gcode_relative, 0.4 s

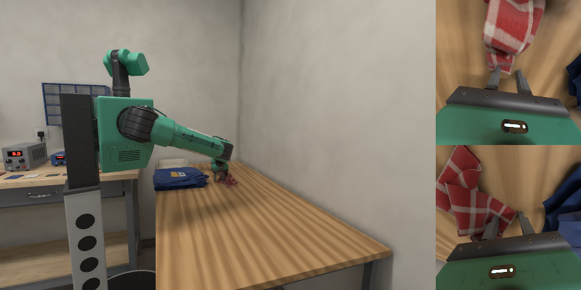R 667 132 17, 8 24 -97, -96 29 -1, 45. L 760 274 13, 1 0 -100, -96 29 -1, 35. Base. Camera -99 -1018 477, 54 83 -15, 84 -55 1

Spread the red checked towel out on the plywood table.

T1 G91 G1 X0.0 Y0.3 Z-0.5 A0.2 B0.0 C0.1 S41.0
T2 G91 G1 X0.4 Y-0.6 Z-0.1 A0.1 B0.2 C0.1 S28.9
